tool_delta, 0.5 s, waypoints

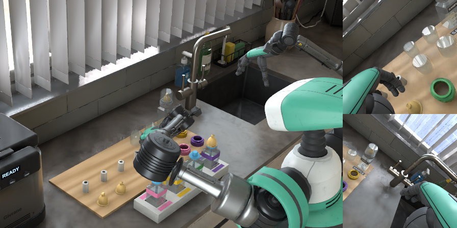R 347 877 1756, 0 100 0, -76 0 65, 96, tips 15 -12 123, 21 106 124, 4 106 125, -13 107 122, -28 104 102. L 20 1057 1507, 0 100 0, 76 0 -65, 41, tips 14 -19 124, 24 -75 125, 6 -75 125, -10 -40 66, -21 -39 60. Base. Camera 1131, 4 51 86, 100 -7 0

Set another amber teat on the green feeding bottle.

R500500500 L499500541500499501490t501495500i500505500m500505500r500500500l500500499 B500500500
